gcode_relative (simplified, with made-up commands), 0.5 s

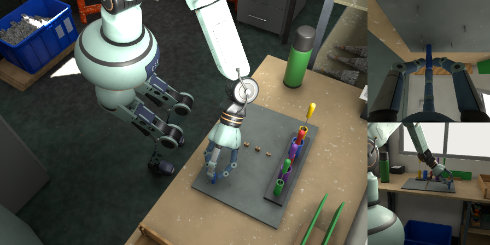R 394 -463 61, -14 -69 -71, 77 -52 36, 16, tips 0 -15 147, 14 8 147, -14 8 147. Base. Camera 498 -890 905, -23 55 -80, 96 28 -8

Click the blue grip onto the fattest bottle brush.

G91 G1 X0.0 Y0.0 Z0.0 A0.0 B0.0 C0.0 S0.0
M100 (thumb) 0.0 6.7 -3.4
M100 (index) -9.5 -4.8 -5.1
M100 (middle) 8.6 -4.9 -5.0
